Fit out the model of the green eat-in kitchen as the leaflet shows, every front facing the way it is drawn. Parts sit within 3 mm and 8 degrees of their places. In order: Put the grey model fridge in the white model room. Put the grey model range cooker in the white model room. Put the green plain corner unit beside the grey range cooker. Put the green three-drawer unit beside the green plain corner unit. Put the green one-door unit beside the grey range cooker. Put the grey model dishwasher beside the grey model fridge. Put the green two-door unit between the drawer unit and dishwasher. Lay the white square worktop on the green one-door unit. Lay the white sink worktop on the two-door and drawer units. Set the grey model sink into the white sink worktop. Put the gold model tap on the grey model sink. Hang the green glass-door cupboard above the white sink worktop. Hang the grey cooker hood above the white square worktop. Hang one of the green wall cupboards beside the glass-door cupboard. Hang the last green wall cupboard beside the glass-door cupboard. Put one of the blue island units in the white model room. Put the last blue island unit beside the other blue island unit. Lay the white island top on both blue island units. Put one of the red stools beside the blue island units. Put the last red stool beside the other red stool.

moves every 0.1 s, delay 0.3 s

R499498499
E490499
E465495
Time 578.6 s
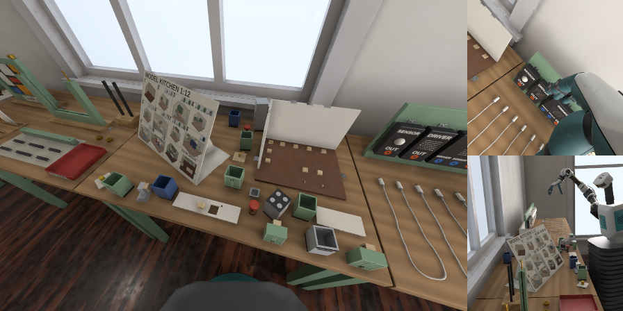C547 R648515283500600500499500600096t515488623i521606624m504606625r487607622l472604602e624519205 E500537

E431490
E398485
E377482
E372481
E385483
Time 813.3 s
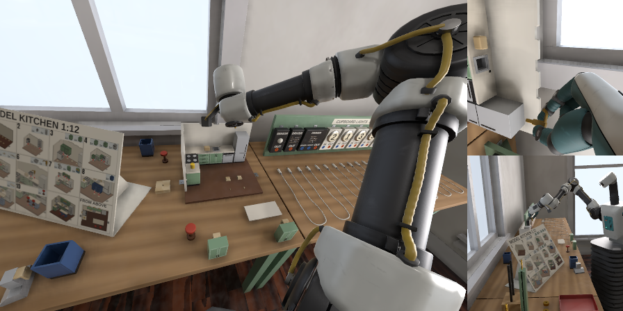C537 R512561384557573539435510576000t515537624i516557625m506545565r490542557l478541552e567497306 E455530

R496508502500494500500t501506498i500495499
R492518505499487500500
R489527508499479500500
R488528509499473501500
R488528509498470501500
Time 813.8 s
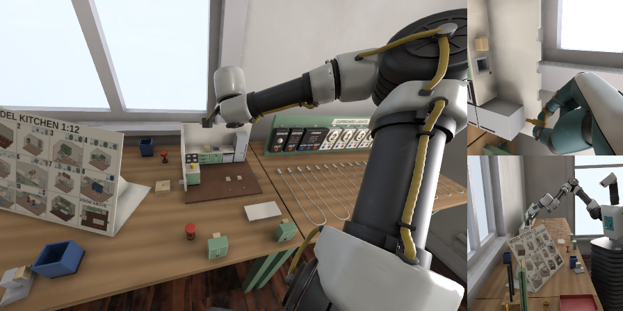C537 R511563385555573542432510572000t515538624i516558625m506545565r490542557l478541552e568498307 E455530

R488527508498469500500
R489526508499470500500
R490526508499471500500
R492524508499475500500
R493522507499480500500
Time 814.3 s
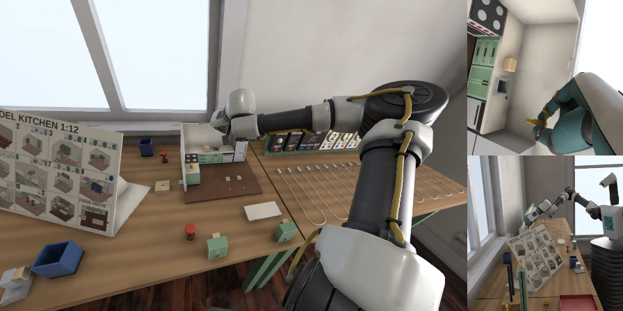C537 R504578390531574559407512535000t515537624i516558625m506545565r490542557l478541552e579516315 E455530

R495520506499484500500
R496517505499488500500
R498510502
hold
R500499498
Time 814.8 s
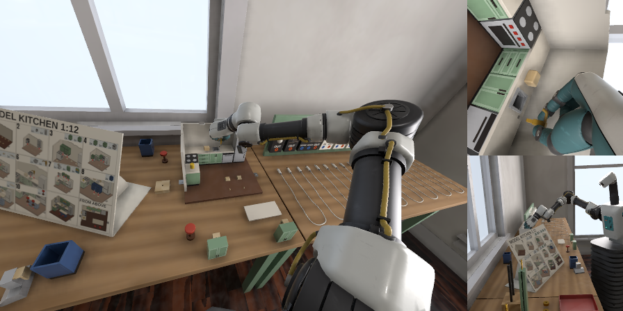C537 R500590394509576565401512499000t515537624i516558625m506545565r490542557l478541552e581525318 E455530

hold
hold
R499500501503498501500
R499502502505497503500
R500504501505497503500
R500503500
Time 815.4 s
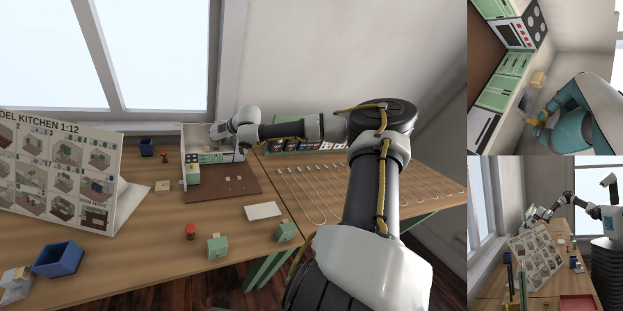C537 R499592395507576565401512496000t515537624i516558625m506545565r490542557l478541552e580525318 E455530

hold
R499499498
hold
hold
hold
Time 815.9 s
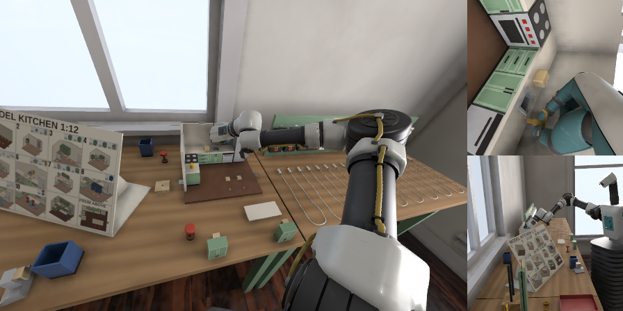C537 R499594396502573569401509493000t515537624i516558625m506545565r490542557l478541552e582530319 E455530

R500499499
hold
R500500498
R500500498
hold
R500500499
R500501498
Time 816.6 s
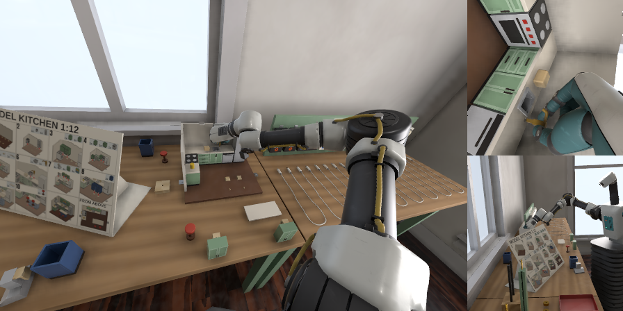C537 R499594396502572569401509493000t515537624i516558625m506545565r490542557l478541552e583530319 E455530

R500502498
hold
hold
hold
R500500499
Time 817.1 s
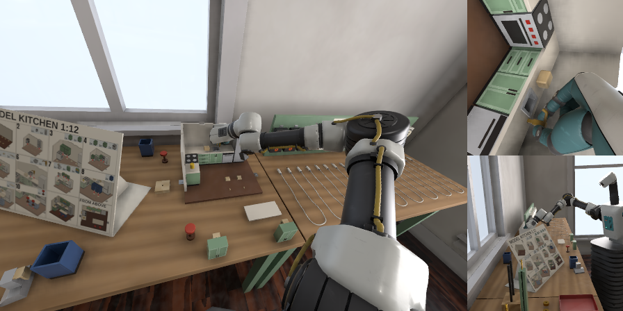C537 R499595396502573569401509493000t515537624i516558625m506545565r490542557l478541552e583531319 E455530

R500502499
R500503499
R500502498500501500500
R500501498
hold
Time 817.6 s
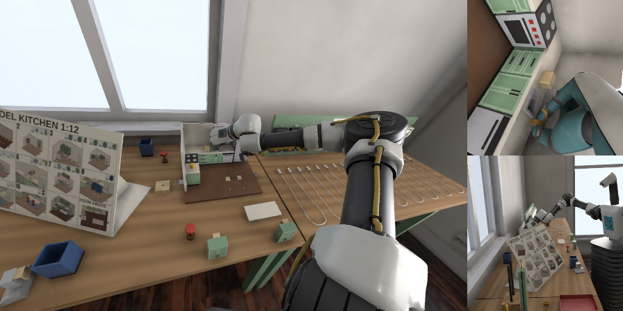C537 R499596396502573569401509493000t515538624i516558625m506545565r490542557l478541552e582531319 E455530

hold
hold
Rt501503499i501497499
Rt501500500i500499500
Rt500498500i500502500
Rt500496500i499504500
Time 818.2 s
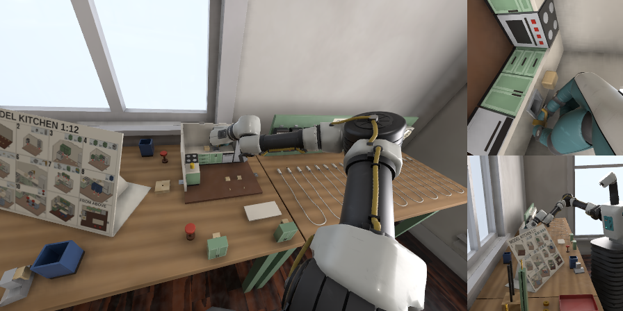C537 R499597396503573569401509494000t515538624i516558625m506545565r490542557l478541552e582532320 E455530

hold
Rt500497500m500500502r500499502l500500501
Rr500499504l500500503
Rm500498505l500499503
R500494499t500499500m500499504
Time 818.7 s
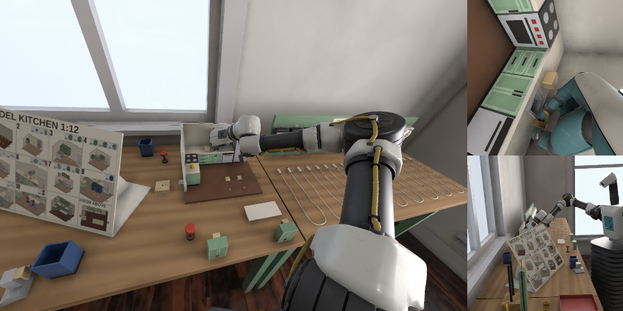C537 R499597396503573569401509494005t515533624i515561625m506545565r490542557l478541552e582532320 E455530

R500488499r500500502l501498503
R500481497m500500502l501498503
R499478494m500500502r500500502l501499503
R498474491499501500500m500500502r500500502
R499469489497502499500m500500502
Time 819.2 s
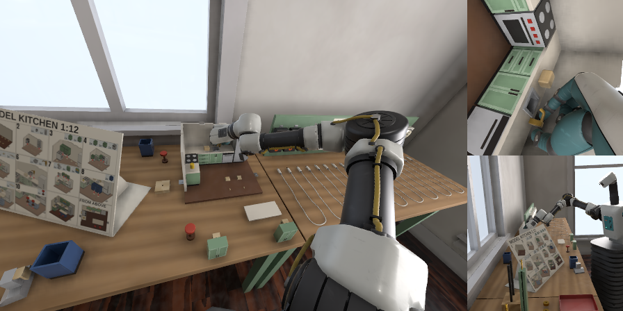C537 R499595396503573569401509494006t515532624i515562626m506544570r490541562l478539556e582531319 E455530

R503465490494503498500m500500502r500500502l500500501
R509465492491504498500m500500502
R514467495488505498500r500499501
R518470496487506498500r500499501
R521472497486507498500
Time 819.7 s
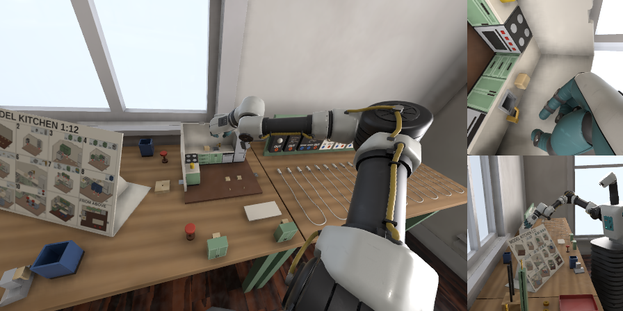C537 R500582392506576565401510496006t515532624i515562626m506543573r490541565l479539559e583525316 E455530

R525473498486507499500
R529471499485507499500
R534468499484507499500
R533466498484507499500
R529469497487505500500
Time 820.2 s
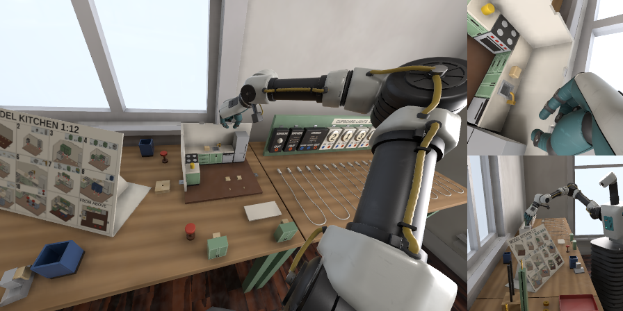C537 R510569391513588546401513504006t515532624i515562626m506543574r490540566l479539559e578508310 E455530

R520478497492504500500
R511488498496502500500
hold
hold
hold
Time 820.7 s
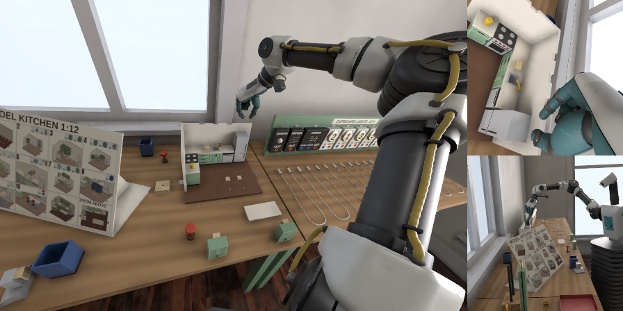C537 R523556391517595526402515509006t515532624i515562626m506543574r490540566l479539559e574502307 E455530

B500500501
B500497507
B500491520
B500484536
R501500500 B499478550
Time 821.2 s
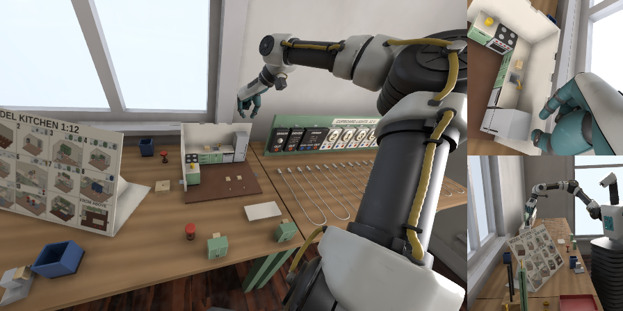C537 R524556391517595525402515510006t515532624i515562626m506543574r490540566l479539559e574501307 E455530

B499474561
B500470569
B501468574
B501466577
B500467575
